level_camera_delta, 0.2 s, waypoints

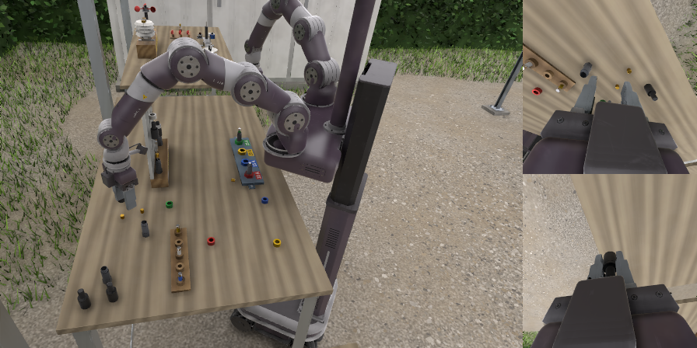R 1 685 1577, 1 100 -1, -99 1 -14, 24. L -347 700 786, 1 100 0, -75 0 66, 47. Base. Camera 815, 5 59 81, 100 -8 0

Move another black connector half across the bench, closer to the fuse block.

R499500500500500500490 L456504514500487501500 B500500500
